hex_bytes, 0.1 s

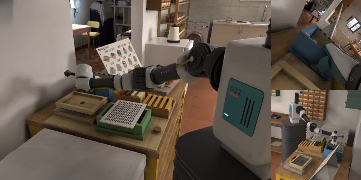R -237 515 1085, 3 98 19, 17 -19 97, 22, tips 15 28 124, 21 66 125, 4 64 125, -12 65 122, -27 67 109. Base. Camera 572, 1 42 91, 100 -1 0

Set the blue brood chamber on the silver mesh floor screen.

800800800800800800D868018188008008008008007F28018007F2800800800800800800800
